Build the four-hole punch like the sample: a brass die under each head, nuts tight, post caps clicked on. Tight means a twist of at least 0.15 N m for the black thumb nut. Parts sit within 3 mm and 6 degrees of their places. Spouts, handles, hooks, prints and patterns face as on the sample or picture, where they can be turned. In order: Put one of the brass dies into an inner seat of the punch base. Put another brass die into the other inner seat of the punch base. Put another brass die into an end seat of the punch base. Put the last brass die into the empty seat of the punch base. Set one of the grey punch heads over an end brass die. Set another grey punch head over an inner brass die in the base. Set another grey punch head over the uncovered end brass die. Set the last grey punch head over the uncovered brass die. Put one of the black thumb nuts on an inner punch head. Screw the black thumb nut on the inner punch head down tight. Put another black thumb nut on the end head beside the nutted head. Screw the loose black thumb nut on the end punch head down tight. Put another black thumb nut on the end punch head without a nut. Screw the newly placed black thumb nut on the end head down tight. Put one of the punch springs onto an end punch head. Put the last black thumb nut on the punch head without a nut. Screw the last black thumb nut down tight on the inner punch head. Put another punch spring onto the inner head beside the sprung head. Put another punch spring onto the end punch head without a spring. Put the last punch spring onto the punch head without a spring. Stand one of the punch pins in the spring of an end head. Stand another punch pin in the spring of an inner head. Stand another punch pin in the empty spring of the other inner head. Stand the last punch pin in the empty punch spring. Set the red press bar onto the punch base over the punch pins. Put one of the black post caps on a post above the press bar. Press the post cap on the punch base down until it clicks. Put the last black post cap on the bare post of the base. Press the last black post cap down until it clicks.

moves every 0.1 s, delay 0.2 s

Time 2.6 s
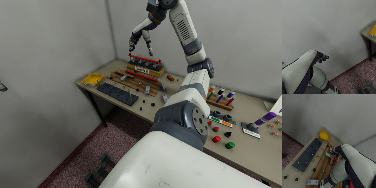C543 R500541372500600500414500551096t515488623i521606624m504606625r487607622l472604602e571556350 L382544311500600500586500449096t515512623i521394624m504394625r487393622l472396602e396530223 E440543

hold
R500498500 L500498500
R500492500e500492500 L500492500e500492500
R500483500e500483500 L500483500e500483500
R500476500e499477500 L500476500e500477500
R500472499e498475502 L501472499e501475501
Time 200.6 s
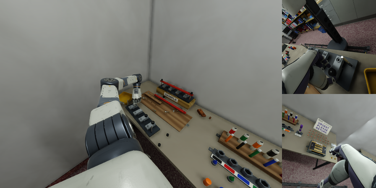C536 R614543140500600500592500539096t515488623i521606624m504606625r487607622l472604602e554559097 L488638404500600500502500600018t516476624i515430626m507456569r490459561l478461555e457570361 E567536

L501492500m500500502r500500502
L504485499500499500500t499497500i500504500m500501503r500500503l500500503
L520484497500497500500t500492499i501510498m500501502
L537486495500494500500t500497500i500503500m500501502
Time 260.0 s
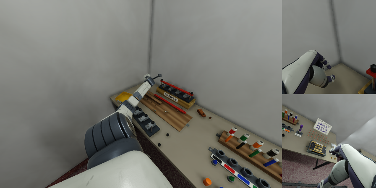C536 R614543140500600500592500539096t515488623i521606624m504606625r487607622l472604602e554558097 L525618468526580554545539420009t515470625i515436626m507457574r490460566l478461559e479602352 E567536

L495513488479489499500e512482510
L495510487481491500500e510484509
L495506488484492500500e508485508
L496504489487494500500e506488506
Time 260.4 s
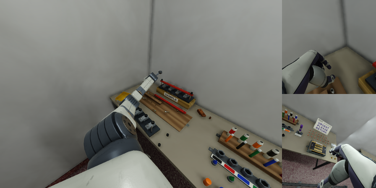C536 R614543140500600500592500539096t515488623i521606624m504606625r487607622l472604602e554558097 L523625462521593531559513420009t515470625i515436626m507457574r490460566l478461559e484594356 E567536

L497503491490496500500e504491504
L498502493493497500500
L499501496496498500500
hold
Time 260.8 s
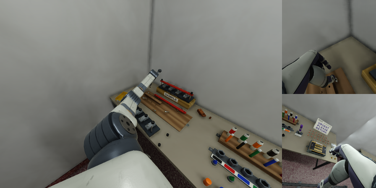C536 R614543140500600500592500539096t515488623i521606624m504606625r487607622l472604602e554558097 L521626458519596518565501424009t515470625i515436626m507457574r490460566l478461559e486590358 E567536

L500500500
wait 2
L500494500t500502500i500498500
L499492499
L498505499
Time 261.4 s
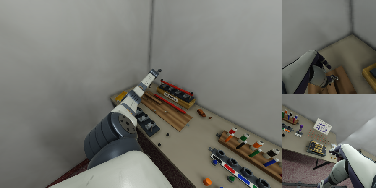C536 R614543140500600500592500539096t515488623i521606624m504606625r487607622l472604602e554558097 L521626457519597517565500424010t515471625i515436626m507457574r490460566l478461559e486590358 E567536

L497523498
L498531498
L499528499500500499500
L500521500
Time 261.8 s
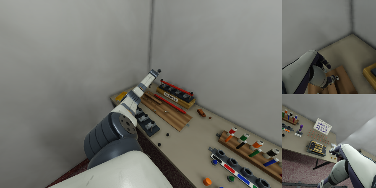C536 R614543140500600500592500539096t515488623i521606624m504606625r487607622l472604602e555558097 L520630457519597517565500424012t515472625i515434626m507456574r490460566l478461559e485593357 E567536

L500513500
hold
hold
L500500500
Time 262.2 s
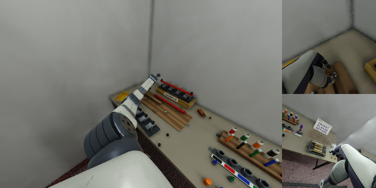C536 R614543140500600500592500539096t515488623i521606624m504606625r487607622l472604602e554558097 L520638457520596517565500424012t515472625i515434626m507456574r490460566l478461559e486594356 E567536

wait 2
L501506500
L501513500
L501516501
L501515501t500493500i500505500
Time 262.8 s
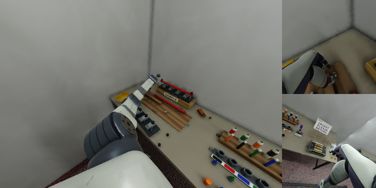C536 R614543140500600500592500539096t515488623i521606624m504606625r487607622l472604602e555558097 L520640457520596517565500424012t515472625i515434626m507456574r490460566l478461559e487595356 E567536

L501511501
L501508500t500494500i501506500
Lt500494500i501506500
L500501500t500495500i501506500
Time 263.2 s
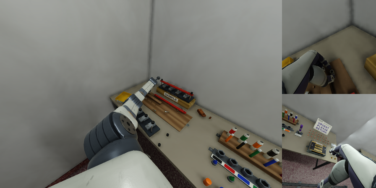C536 R614543140500600500592500539096t515488623i521606624m504606625r487607622l472604602e554558097 L521645457520596517565500424005t515467625i515438626m507457574r490460566l478461559e488596355 E567536

Lt500498499i500502499
Lt501494497i501506497m500500499r500500499
Lt501490496i501510496m500500497r500500497l501500497
Lt501488496i502511496
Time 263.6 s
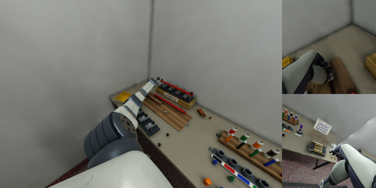C536 R614543140500600500592500539096t515488623i521606624m504606625r487607622l472604602e555558097 L521646457520596517565500424001t515465625i516441626m507456574r490460566l478461559e488596356 E567536

Lm500500497r500500497
L501500500t501493498i501507498m500500497r500500497l501499498
Lt501496499i500504499m500500497l500500498
Lm500500497r500500497l500500498
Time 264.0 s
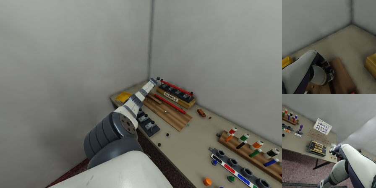C536 R614543140500600500592500539096t515488623i521606624m504606625r487607622l472604602e554558097 L521646457520596517565500424000t515463624i516443625m507456570r490460562l479461556e489596355 E567536

L499499500m500500497r499499498l500499498
L499492500l500499499
L498484498500501500500
L494474489500504500500
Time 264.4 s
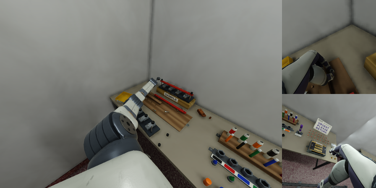C536 R614543140500600500592500539096t515488623i521606624m504606625r487607622l472604602e554558097 L521645457520596517565500424000t515464624i516442625m507456567r490459559l479460554e488595356 E567536

L489470476500507500500
L485474465500510500500m500500501e447515487
L481483457499512500500t501493498i501507498m499500500r500499500e446517481
L479490453499514500500t501492497i501508497m500499499r500499499l500499499e446517476
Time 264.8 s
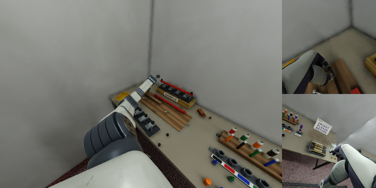C536 R614543140500600500592500539096t515488623i521606624m504606625r487607622l472604602e554558097 L518635451521596516560500420000t515464624i516442625m507456566r490459559l479460554e472599353 E567536

L479493454499515500500t501491497i501509497m500499498r500499498l500499498
L479495454499516500500t501490497i502510497m500500497
L478497454499517500500t501489497m500500498r500499498
L478498455500517500500m500500498l500500499
